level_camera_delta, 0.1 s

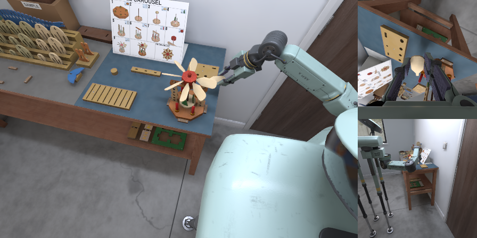R 193 580 549, -41 87 27, 6 32 -95, 32. Base. Camera 1541, 0 86 51, 100 0 0

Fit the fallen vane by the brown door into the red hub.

R494479497514487502495 B500500500
